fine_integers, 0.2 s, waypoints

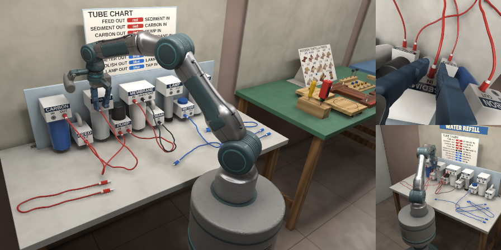R 549 415 225, 6 2 -100, -24 97 1, 21. Base. Camera -648 506 796, 80 -35 -49, -37 -93 6
54929,41498,22518,-3644,30552,231,2100,0,0,0

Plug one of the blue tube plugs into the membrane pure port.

45528,39464,24460,-8588,29594,1182,3495,14,-75,2
